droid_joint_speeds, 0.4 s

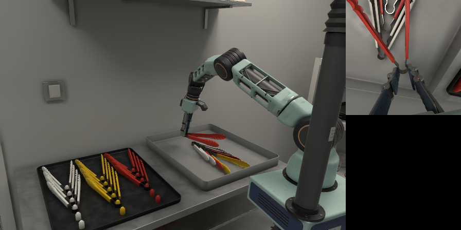R joints -23 60 -34 62 41 60 124, 707 102 103, 14 12 -98, -66 75 0, 25. Torso joints 425. Base. Camera -475 655 614, 88 -36 -31, -37 -93 3

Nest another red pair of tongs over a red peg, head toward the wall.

[-0.15, -0.30, 0.26, 0.50, -0.18, -0.14, -0.99, 1.00, 0.000, 0.000, 0.000, 0.000]
